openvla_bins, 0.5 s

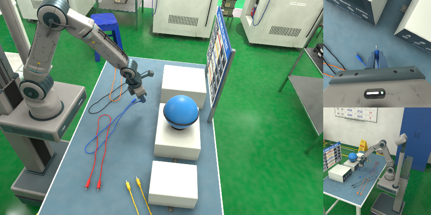R -99 -43 1199, 21 58 79, 44 66 -60, 11. Base. Camera 904, 7 -70 -71

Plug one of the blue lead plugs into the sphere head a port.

143 152 109 123 177 175 0 128 128 128
